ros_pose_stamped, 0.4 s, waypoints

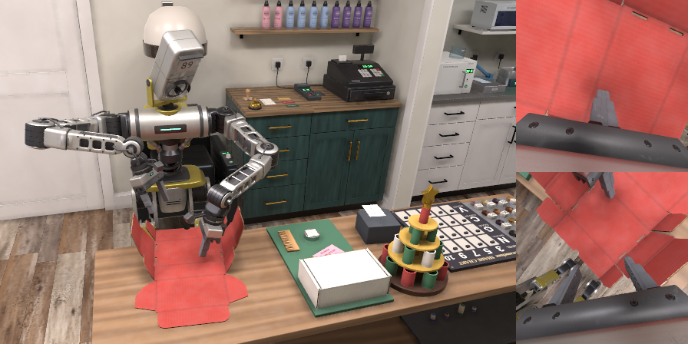R 382 -72 140, 21 31 -93, 81 -59 -2, 75. L 534 50 30, 1 -27 -96, -100 -3 0, 0. Base. Camera 1706 -110 906, -86 25 -44, 26 97 3
right_pose: {position: {x: 0.3821, y: -0.0719, z: 0.1396}, orientation: {x: -0.875, y: -0.443, z: -0.168, w: 0.095}}
right_gripper: {position: 0.0751}
left_pose: {position: {x: 0.5343, y: 0.0505, z: 0.0304}, orientation: {x: 0.712, y: -0.689, z: 0.097, w: 0.095}}
left_gripper: {position: 0.0000}
base: {forward: 0.0000, left: 0.0000, turn_left: 0.000}

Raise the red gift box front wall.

right_pose: {position: {x: 0.3762, y: -0.0580, z: 0.0824}, orientation: {x: -0.762, y: -0.605, z: -0.232, w: 0.004}}
left_pose: {position: {x: 0.5343, y: 0.0505, z: 0.0300}, orientation: {x: 0.712, y: -0.689, z: 0.096, w: 0.095}}
base: {forward: 0.0000, left: -0.0001, turn_left: 0.000}
